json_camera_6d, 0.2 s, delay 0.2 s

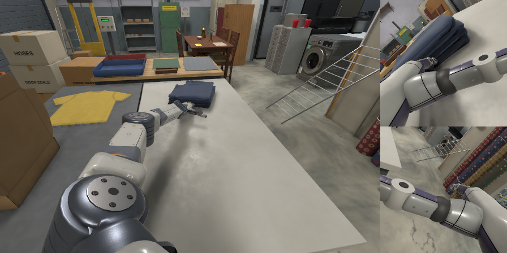R 523 405 220, 16 62 77, 48 -73 49, 96, tips 122 1 32, 26 132 109, 4 139 114, -16 133 108, -36 119 90. L -5 -57 1041, 8 55 83, -21 82 -53, 96, tips 122 -2 32, 25 -133 108, 7 -135 117, -15 -134 108, -35 -118 91. Base. Head 54 36. Camera 539, 0 -81 -58
{"right": {"position": [0.523, 0.405, 0.220], "rotation": [-0.864, -0.291, 0.411, 0.478, -0.730, 0.488], "gripper": 0.096, "thumb": [0.122, 0.001, 0.032], "index": [0.026, 0.132, 0.109], "middle": [0.004, 0.139, 0.114], "ring": [-0.016, 0.133, 0.108], "little": [-0.036, 0.119, 0.090]}, "left": {"position": [-0.005, -0.057, 1.041], "rotation": [0.975, 0.128, -0.182, -0.207, 0.824, -0.528], "gripper": 0.096, "thumb": [0.122, -0.002, 0.032], "index": [0.025, -0.133, 0.108], "middle": [0.007, -0.135, 0.117], "ring": [-0.015, -0.134, 0.108], "little": [-0.035, -0.118, 0.091]}, "base": [0.000, 0.000, 0.000], "head": [0.948, 0.621]}

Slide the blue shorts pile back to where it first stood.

{"right": {"position": [0.523, 0.405, 0.221], "rotation": [-0.864, -0.291, 0.411, 0.478, -0.730, 0.489], "gripper": 0.096, "thumb": [0.123, 0.001, 0.031], "index": [0.026, 0.132, 0.109], "middle": [0.004, 0.139, 0.114], "ring": [-0.016, 0.133, 0.108], "little": [-0.035, 0.119, 0.091]}, "left": {"position": [-0.004, -0.058, 1.046], "rotation": [0.975, 0.129, -0.180, -0.207, 0.819, -0.536], "gripper": 0.096, "thumb": [0.122, -0.001, 0.032], "index": [0.025, -0.133, 0.108], "middle": [0.008, -0.135, 0.117], "ring": [-0.015, -0.133, 0.109], "little": [-0.035, -0.119, 0.092]}, "base": [0.000, 0.000, 0.000], "head": [0.946, 0.621]}
